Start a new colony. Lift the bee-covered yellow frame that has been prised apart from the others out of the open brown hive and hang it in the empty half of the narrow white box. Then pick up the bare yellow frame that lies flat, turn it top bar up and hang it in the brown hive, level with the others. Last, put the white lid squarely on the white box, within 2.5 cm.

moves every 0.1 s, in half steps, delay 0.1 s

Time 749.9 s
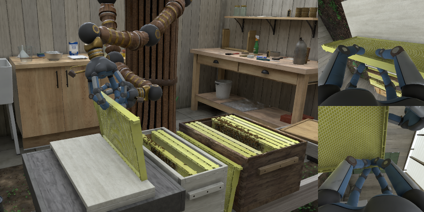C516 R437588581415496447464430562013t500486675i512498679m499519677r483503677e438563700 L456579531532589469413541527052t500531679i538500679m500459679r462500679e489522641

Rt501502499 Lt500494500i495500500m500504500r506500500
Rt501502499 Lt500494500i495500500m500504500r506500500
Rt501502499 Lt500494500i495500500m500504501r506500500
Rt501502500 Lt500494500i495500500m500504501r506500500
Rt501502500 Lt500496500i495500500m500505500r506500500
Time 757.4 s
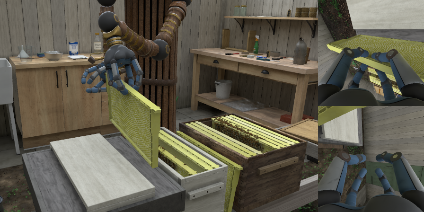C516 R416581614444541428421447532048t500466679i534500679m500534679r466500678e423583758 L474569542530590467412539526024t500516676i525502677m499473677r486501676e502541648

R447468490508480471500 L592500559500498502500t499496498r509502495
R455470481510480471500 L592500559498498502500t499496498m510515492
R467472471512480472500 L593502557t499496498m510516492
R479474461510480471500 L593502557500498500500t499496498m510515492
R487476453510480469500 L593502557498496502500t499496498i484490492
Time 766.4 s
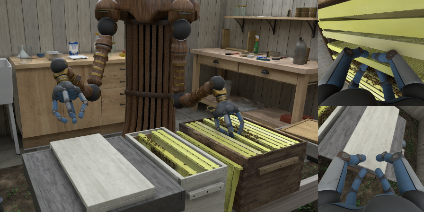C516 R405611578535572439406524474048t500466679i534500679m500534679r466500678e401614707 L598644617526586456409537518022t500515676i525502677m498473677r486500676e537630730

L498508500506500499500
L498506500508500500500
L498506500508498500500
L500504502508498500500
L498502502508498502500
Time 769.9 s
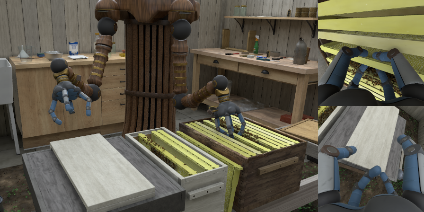C516 R405611578535572440406524474109t500431679i608500680m500559679r521500634e401614707 L599645617523591465407531521032t500521676i529503677m498469676r480500677e539630723

Rr505500488 Lt500520503i507498502m502492502
Rr502500491 Lt500519503i501499501m501499501r489499502
R500500502r500500493 L492504500t500517504i497499501m501502501r489498503
Rr499500494 L492504500t500516504m500504500r489497503
Rr499500495 L492502500t500515504i497500500m500504500r490496503
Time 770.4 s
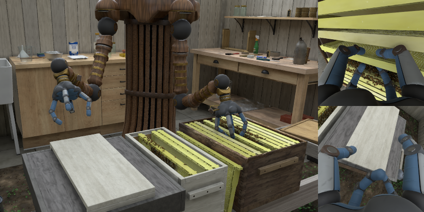C516 R405611578535572440406523474109t500431679i610500679m500559679r526500618e401615707 L599645617521591465407530522054t500534677i537500679m500461679r469502678e540630722

L492500500m500504500r491496502
Rr500500498 L492496498r492496502
L490492498t500510503
R498498502 L489484502
L487476506t500507503r497498501
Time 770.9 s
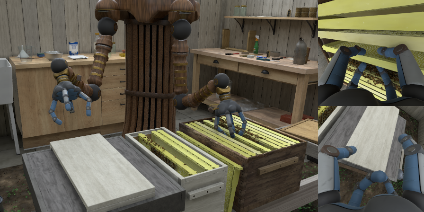C516 R405611578535572439406523474109t500431679i610500679m500559679r526500614e401615707 L599643617521591465407530522056t500540679i535500679m500465679r461499680e540630721

L477464504495498495500t500503502r503501500
L465452499491498494500t500500501r505502499
R499498504 L446448485487498493500t500498500r506502499
L427450467483500493500t500499500r506502498
L417462457487500495500t500496499
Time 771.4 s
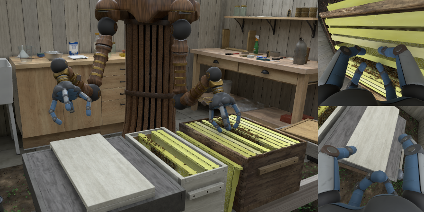C516 R405611578535572440406523474109t500431679i610500679m500559679r526500614e401615707 L589632615526587459409536519057t500542681i535500679m500465679r463499680e539630723

R498498500 L416476451494500501500t500494498r501500499
R504496489 L415486446499500506500t500495498
R509492473 L415492445502502509500
R512488458 L415492445502502509500
R515486444500498502500 L417492445502502509500
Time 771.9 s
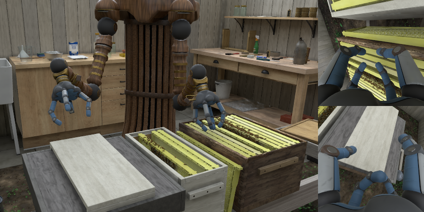C516 R406610574535572440406524474109t500431679i610500679m500559679r526500614e401613705 L566627600523587456408534519051t500535679i535500679m500465679r465500679e538629715

R517484436 L415492445502502511500
R517484434 L415492446502502511500
R519484436498500500500 L417490447500504508500
R517484436 L417490445500504508500
R517484436 L415490445502502511500
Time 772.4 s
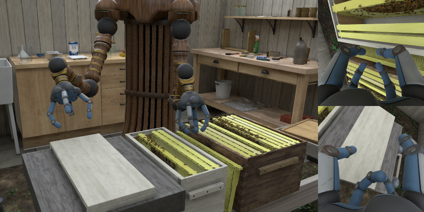C516 R411607555535572440407523473109t500431679i610500679m500559679r526500614e400603691 L543625584516589457406526521051t500535679i535500679m500465679r465500679e536626699

R517484434498498502500 L415488446502502511500
R517482434 L417482447502504513500
R517482436 L416478449503504515500
R517484436 L416474449503504517500
R517484436 L418472449503504517500
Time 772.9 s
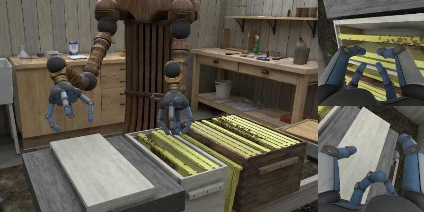C516 R416603537536572441407523472109t500431679i610500679m500559679r526500614e401590677 L519622569505592461404515523051t500535679i535500679m500465679r465500679e531619681

R519482434496500499500 L420468450504504519500
R517482434 L422462450506504522500e483456433
R515482436498500502500 L422458452506506524500
R516482438 L424458452506506524500
R514486452 L424456452505504525500
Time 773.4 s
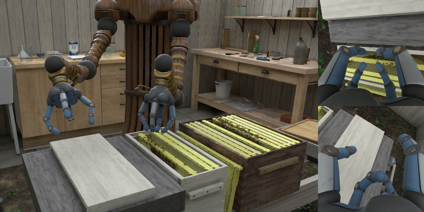C516 R421599518536572440407522471109t500431679i610500679m500559679r526500614e404571664 L496613554486593466404495527051t500535679i535500679m500465679r465500679e525608663

R511488465498500500500 L424456452503504525500
R505492483 L421456454503506525500
L423456454506506524500
L429458457504504521500
L438464463504502521500
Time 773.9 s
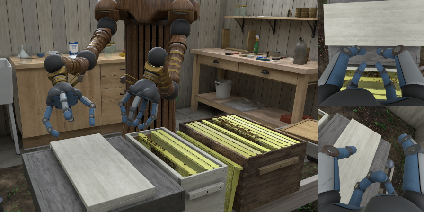C516 R423597510536571440407522470109t500431679i610500679m500559679r526500614e406557657 L474601541465590473409473530051t500535679i535500679m500465679r465500679e517594649

L454474473503502517500
L473482482500502510500
L487490491
hold
L500498502500500502500
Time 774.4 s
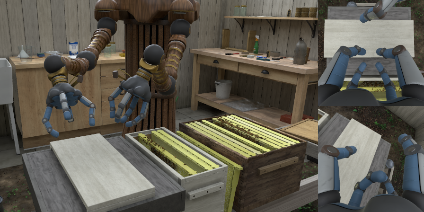C516 R423598510536571440407522471109t500431679i610500679m500559679r526500614e406557657 L465596535456586476412464531051t500535679i535500679m500465679r465500679e512585643

hold
hold
hold
hold
R501496506 L502498502
